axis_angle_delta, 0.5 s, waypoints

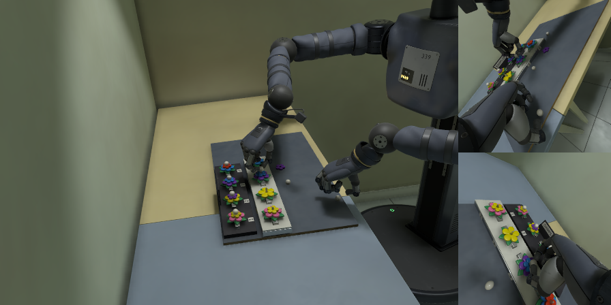R 641 -53 61, 0 0 -100, 98 20 0, 3, tips 18 33 107, 18 58 108, 6 44 67, -10 41 60, -21 41 54. L 497 127 29, 0 0 -100, -67 74 0, 24, tips 17 -19 106, 16 -74 108, 7 -43 74, -10 -40 66, -22 -39 60. Camera 1059 810 667, -31 -82 -49, -91 40 -9

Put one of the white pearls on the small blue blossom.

right position: 0.0 0.0 -0.9; gripper: 0.0; thumb: 0.0 0.3 -0.1; index: 0.1 -0.4 -0.2; middle: 0.0 0.0 0.0; ring: 0.0 0.0 0.0; little: 0.0 0.0 0.0
left position: 0.0 0.0 0.0; gripper: 2.4; thumb: -0.1 0.0 0.1; index: 0.0 0.0 0.0; middle: 0.0 0.0 0.0; little: 0.0 0.0 0.0
